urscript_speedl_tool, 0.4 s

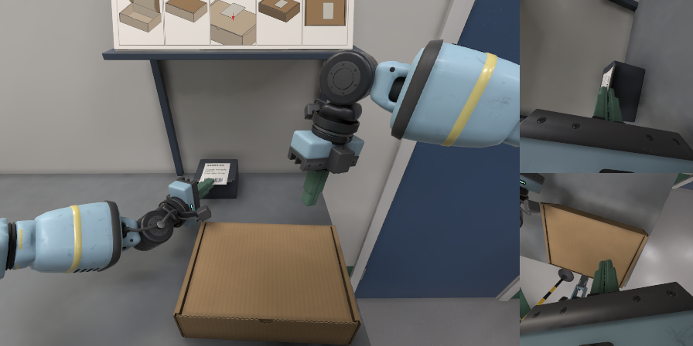R 90 304 345, -18 98 -11, 88 21 42, 0. L -138 429 542, 42 12 90, 0 99 -13, 0. Base. Head 0 36. Camera 511, 0 59 81, 100 0 0

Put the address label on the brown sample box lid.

speedl(in_tool([0.000, 0.000, 0.000, 0.00, 0.00, 0.00]), a=5) # right
rq_move(244) # right
speedl(in_tool([-0.002, -0.033, 0.004, -0.20, 0.00, -0.10]), a=5) # left
rq_move(252) # left
set_base([0.000, 0.000, 0.000])
set_head([0.00, 0.00])
